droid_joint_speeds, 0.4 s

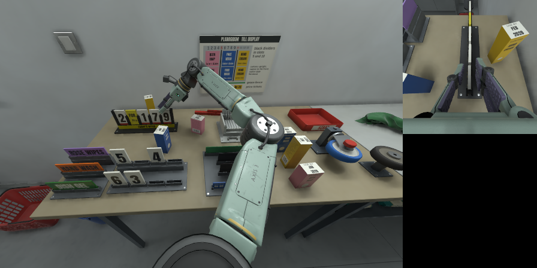R joints 33 99 -77 70 -49 78 -54, 823 196 119, -5 70 -71, 100 6 -1, 24. Torso joints 595. Base. Camera 241 1 454, 76 1 -65, 1 -100 0

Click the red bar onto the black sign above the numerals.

[-0.02, 0.15, 0.11, -0.22, 0.08, 0.22, 0.00, 0.76, 0.000, 0.000, 0.000, 0.000]
